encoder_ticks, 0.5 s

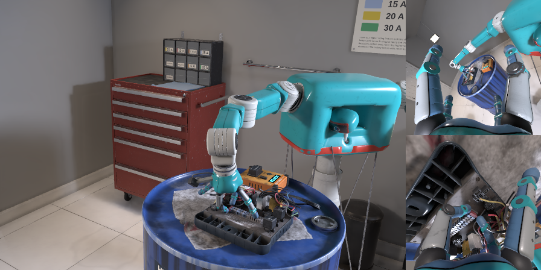R joints 68 70 -65 32 -80 103 27, 457 -617 908, -21 20 -96, -61 74 29, 19, tips 0 -15 123, 94 0 110, 0 17 122, -83 0 118. L joints 65 28 -14 89 -55 81 -129, 423 37 1201, -38 -92 -10, -92 38 4, 126, tips 0 73 123, 73 0 123, 0 -73 123, -73 0 123. Torso joints 397. Camera 1312 -923 1397, -92 24 -30, 24 97 4
2824,2840,1311,2414,1133,3223,2358,19,0,-15,123,94,0,110,0,17,122,-83,0,118,2782,2362,1894,3058,1427,2966,586,126,0,73,123,73,0,123,0,-73,123,-73,0,123,397

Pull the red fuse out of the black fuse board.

2831,2819,1298,2395,1118,3223,2368,39,0,-16,123,96,0,109,0,37,127,-75,0,122,2785,2361,1893,3054,1426,2967,585,126,0,73,123,73,0,123,0,-73,123,-73,0,123,397
